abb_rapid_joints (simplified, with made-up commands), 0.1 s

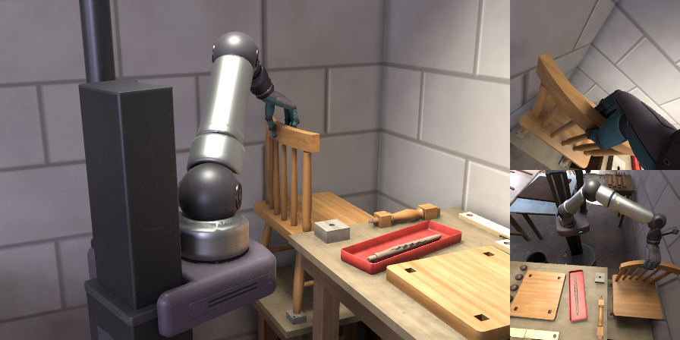R joints -40 49 9 50 -44 63 72, 621 418 237, 3 1 -100, 98 -21 3, 17, tips 16 30 124, 19 62 125, 3 61 125, -12 60 122, -28 60 109. Torso joints 631. Base. Camera -525 -822 595, 62 74 -27, 76 -65 -1
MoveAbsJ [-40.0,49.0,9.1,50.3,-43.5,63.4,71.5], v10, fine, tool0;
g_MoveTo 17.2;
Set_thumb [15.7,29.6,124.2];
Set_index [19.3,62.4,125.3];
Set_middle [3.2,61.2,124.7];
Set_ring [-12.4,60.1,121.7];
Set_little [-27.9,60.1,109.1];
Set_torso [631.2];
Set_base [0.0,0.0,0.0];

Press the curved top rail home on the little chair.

MoveAbsJ [-40.1,49.3,8.8,50.8,-43.7,62.9,72.2], v30, fine, tool0;
g_MoveTo 2.7;
Set_thumb [21.5,76.1,98.3];
Set_index [20.0,35.7,113.5];
Set_middle [4.3,48.7,118.9];
Set_ring [-11.7,53.9,119.4];
Set_little [-27.3,57.7,108.2];
